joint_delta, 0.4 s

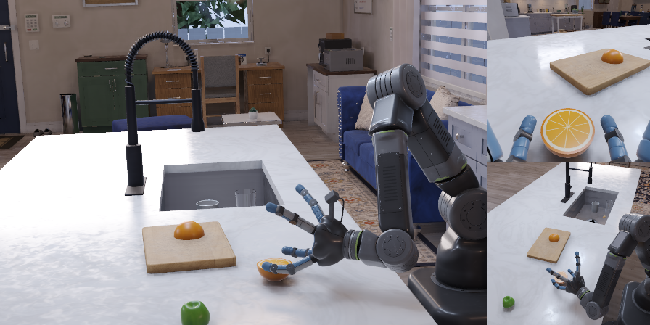R joints 5 28 54 135 65 -103 102, 470 114 101, 86 -50 3, -34 -62 -71, 150, tips 0 -116 126, 115 0 128, 0 72 147, -73 0 147. Camera 648 1621 576, -7 -98 -21, -100 8 -4

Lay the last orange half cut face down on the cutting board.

R447538440497490483538499t500499499i500500500m500500500r500500500
